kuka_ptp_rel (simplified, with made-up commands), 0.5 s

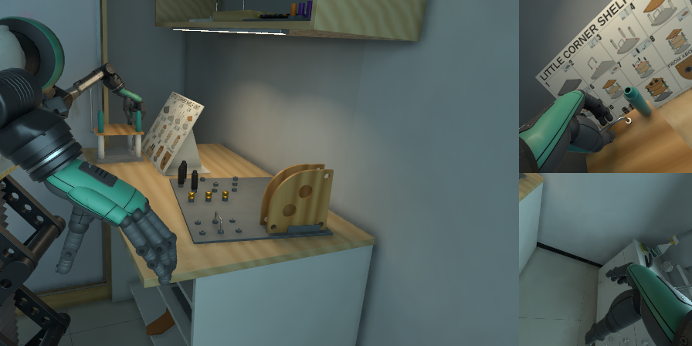R joints -4 54 42 103 64 -87 -12, 401 -548 1035, 0 0 -100, 100 0 0, 96, tips 15 -12 123, 21 106 124, 4 106 125, -13 107 122, -28 104 102. L joints -7 53 72 61 56 -82 -47, 223 798 958, 4 1 -100, -94 -34 -4, 14, tips 15 -32 124, 23 -61 125, 7 -61 125, -10 -40 66, -21 -39 59. Torso joints 301. Base. Camera 494 -1023 1303, 14 95 -29, 99 -12 8

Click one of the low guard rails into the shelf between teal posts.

L: PTP_REL {A1 0.05, A2 0.05, A3 -0.07, A4 -0.17, A5 0.01, A6 0.08, A7 -0.07}
L: GRIP(2.4)
L: SET_thumb({thumb_x 0.1, thumb_y -6.4, thumb_z 0.3})
L: SET_index({index_x 0.0, index_y 6.5, index_z 0.1})
L: SET_middle({middle_x 0.1, middle_y 5.2, middle_z 0.1})
